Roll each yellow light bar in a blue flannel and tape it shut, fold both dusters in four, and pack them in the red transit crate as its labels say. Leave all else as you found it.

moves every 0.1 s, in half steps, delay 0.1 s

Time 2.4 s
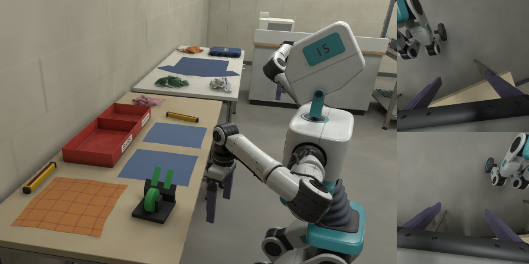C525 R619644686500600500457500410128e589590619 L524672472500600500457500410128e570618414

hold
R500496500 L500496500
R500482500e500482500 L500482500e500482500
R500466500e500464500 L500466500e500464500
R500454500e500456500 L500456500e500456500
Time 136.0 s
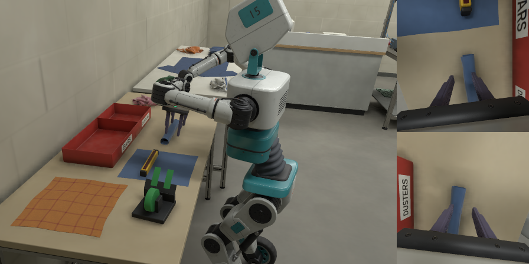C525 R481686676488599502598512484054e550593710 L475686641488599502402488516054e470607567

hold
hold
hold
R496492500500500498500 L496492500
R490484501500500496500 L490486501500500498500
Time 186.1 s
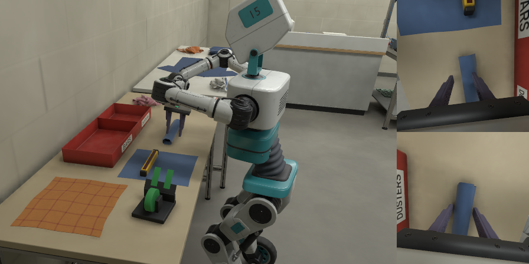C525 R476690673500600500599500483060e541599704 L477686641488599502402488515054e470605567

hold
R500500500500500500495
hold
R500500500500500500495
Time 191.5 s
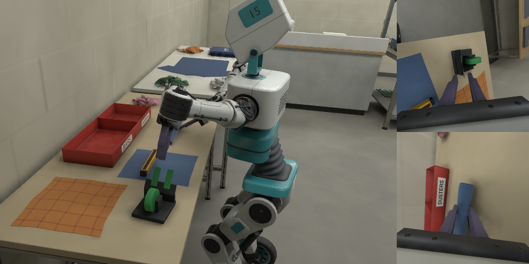C525 R478688673419558513557582491031e567615722 L471657524483580442478439423030e487592489

L495522482
L495522484
L495522484
L495522484500500500496
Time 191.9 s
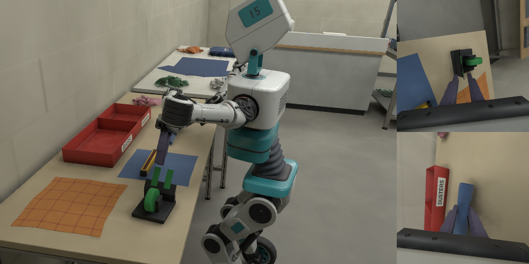C525 R478688673419558513557582491031e567615722 L470662521483580442478440423026e488596486

L497522482
L497520484
L497512490
hold
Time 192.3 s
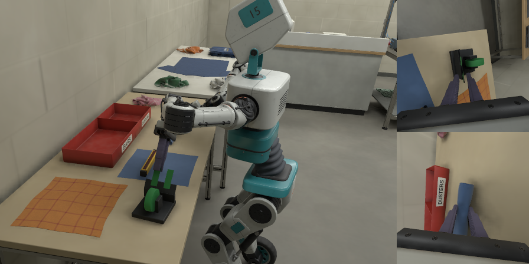C525 R478688673419558513557582491031e567615722 L469667517484580442478440423022e490599483

hold
L500500502500500500496
hold
L500500500
hold
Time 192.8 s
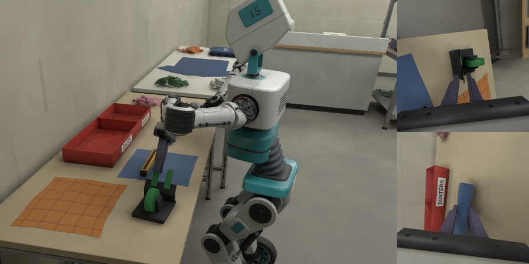C525 R478688673419558513557582491031e567615722 L469667517484580442478440423022e490599483

hold
hold
hold
L500500500500500500496
hold
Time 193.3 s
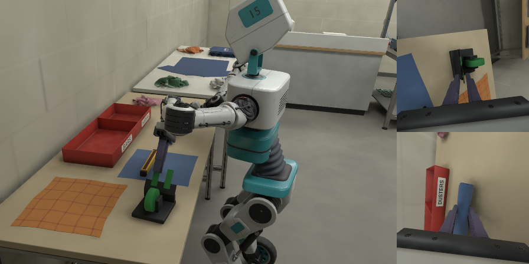C525 R478688673419558513557582491031e567615722 L469667517484580442478440423014e490599483

L500500500500500500496
hold
L500500500500500500497
hold
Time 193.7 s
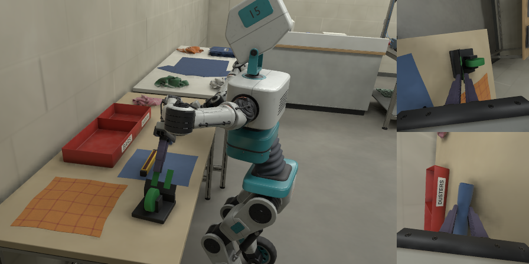C525 R478688673419558513557582491031e567615722 L469667517484580442478440423005e490599483

L500500500500500500497
hold
hold
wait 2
L500496492504500500505
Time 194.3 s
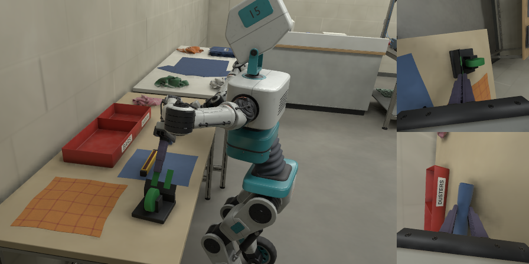C525 R478688673419558513557582491031e567615722 L469667517484580442478440423002e490599483

L497494486506500498500
L495494484506500498500
L495494484504500500500e523514479
L495494484506500500500e527510478
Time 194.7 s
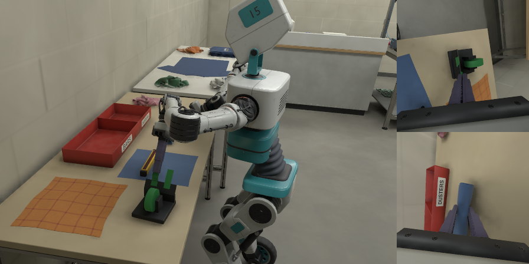C525 R478688673419558513557582491031e567615722 L468666514485582445477443421002e495603478

L497496484506500498500e527510478
L497496486506500498500e525516478
L495496488506500500500e521514485
L498498494504500500500e513508489
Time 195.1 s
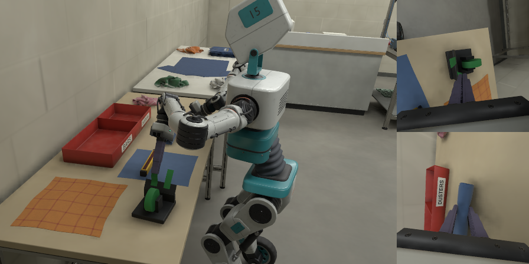C525 R478688673419558513557582491031e567615722 L467665511486585450477448418002e501606473

L498500498e504502498
Le500498500
hold
hold
